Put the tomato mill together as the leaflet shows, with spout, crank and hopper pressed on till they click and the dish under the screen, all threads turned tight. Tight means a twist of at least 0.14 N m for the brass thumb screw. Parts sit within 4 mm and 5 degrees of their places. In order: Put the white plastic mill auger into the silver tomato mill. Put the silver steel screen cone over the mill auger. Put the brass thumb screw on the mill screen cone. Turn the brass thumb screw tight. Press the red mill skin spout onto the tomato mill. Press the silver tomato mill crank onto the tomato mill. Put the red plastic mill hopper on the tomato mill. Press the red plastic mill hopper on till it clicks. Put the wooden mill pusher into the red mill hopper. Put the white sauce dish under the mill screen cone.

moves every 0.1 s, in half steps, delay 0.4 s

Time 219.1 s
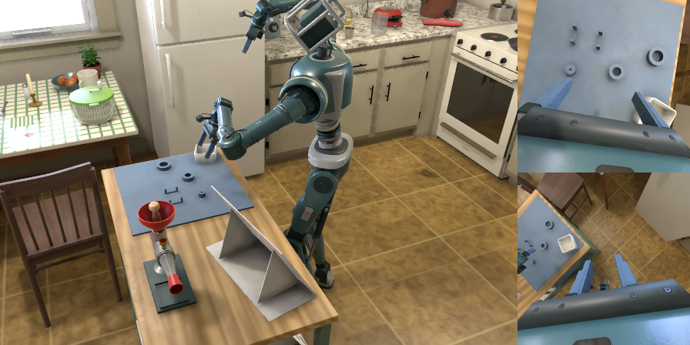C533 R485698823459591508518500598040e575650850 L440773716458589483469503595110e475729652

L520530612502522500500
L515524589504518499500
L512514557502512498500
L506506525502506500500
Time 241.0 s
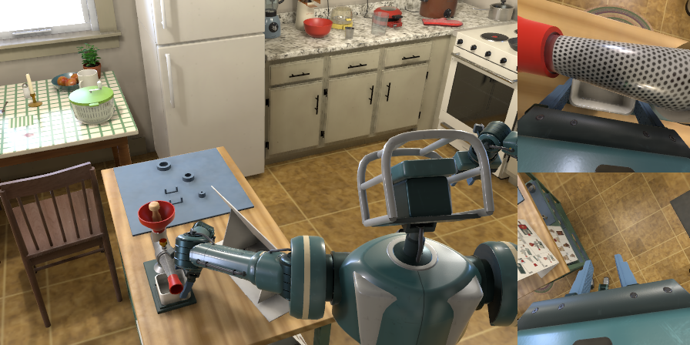C533 R642698543497591542600500508040e692650463 L431803548459590485464500593099e455715492

L518462506
L525442511
L527436511
L526430509
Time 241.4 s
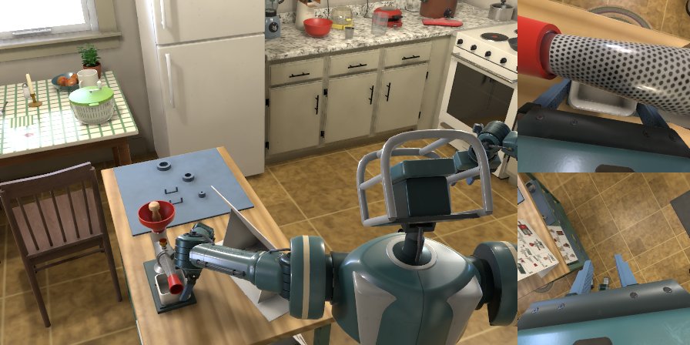C533 R641698543497591542600500508040e692650463 L431804547459590484464500593110e455715492

L524424509
L524416509e494468499
L524414509
L523414509
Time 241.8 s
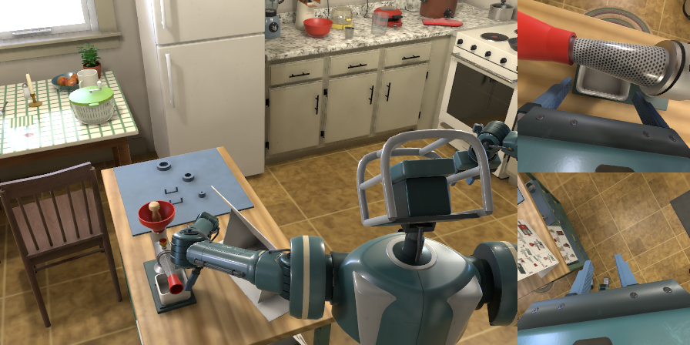C533 R641698543497591542600500508040e692650463 L435793549459590485464499593110e453711490

L524414509
L522424507
L513448505
L507470505
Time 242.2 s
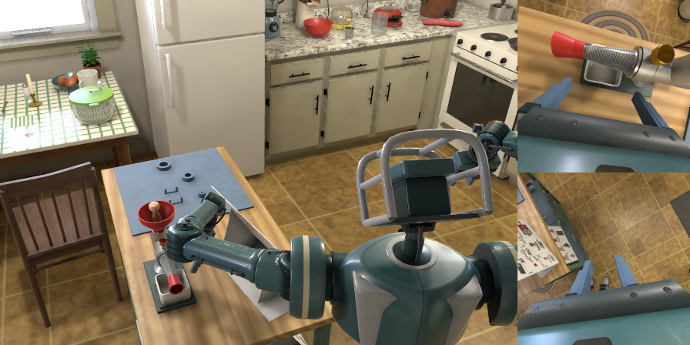C533 R641698543497591542600500508040e692650463 L441775552459590485464499593110e451704489

hold
L500498500
hold
hold
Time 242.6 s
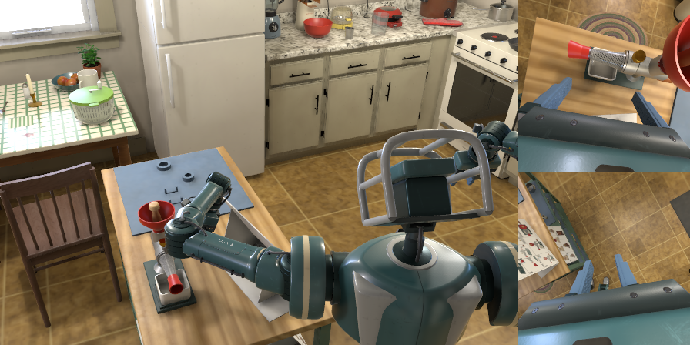C533 R641698543497591542600500508040e692650463 L445759553460590485464500593110e451701489

hold
hold
hold
hold
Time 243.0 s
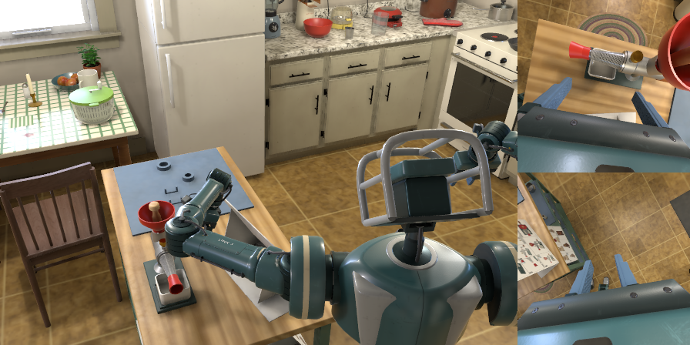C533 R641698543497591542600500508040e692650463 L446758553460590484464500593110e451700489

hold
hold
hold
hold
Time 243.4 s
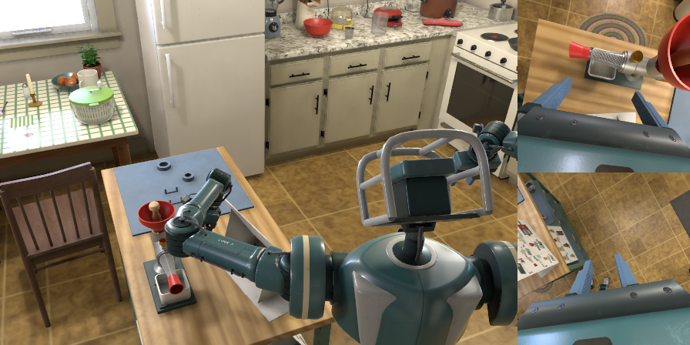C533 R641698543497591542600500508040e692650463 L446758553460590485464500593110e451700489

hold
hold
hold
hold
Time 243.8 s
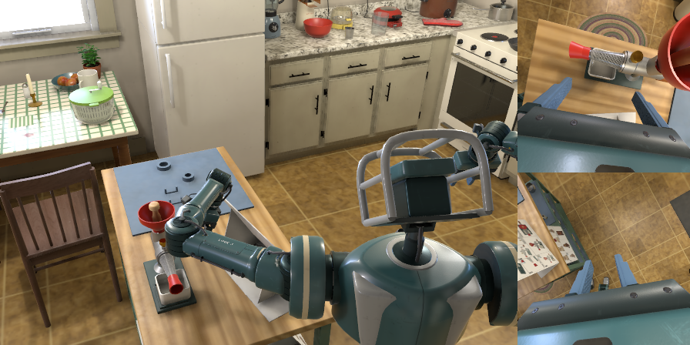C533 R641698543497591542600500508040e692650463 L446758553460590485464500593110e451700489

done
